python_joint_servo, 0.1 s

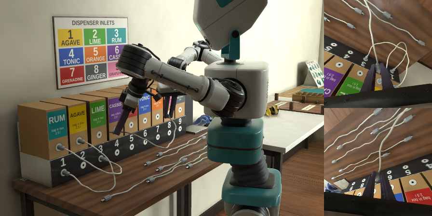R joints 116 44 -104 132 -88 101 -40, 370 -238 1048, 23 -36 -90, 83 56 -1, 16. L joints 118 30 -109 117 -97 69 -74, 483 78 1050, 45 -6 -89, -25 95 -20, 16. Torso joints 397. Base. Camera -105 1463 1451, 28 -94 -21, -96 -28 -1
right.servo_j([2.029, 0.761, -1.809, 2.310, -1.539, 1.764, -0.690])
right.gripper.move(0.016)
left.servo_j([2.063, 0.521, -1.906, 2.037, -1.701, 1.209, -1.292])
left.gripper.move(0.016)
torso.move(0.397)
base.move(0.000, 0.000, 0.000)

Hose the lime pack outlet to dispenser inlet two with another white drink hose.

right.servo_j([2.000, 0.624, -1.767, 2.217, -1.560, 1.727, -0.774])
right.gripper.move(0.000)
left.servo_j([2.041, 0.652, -1.903, 2.033, -1.694, 1.123, -1.533])
left.gripper.move(0.000)
base.move(0.000, 0.000, -0.001)
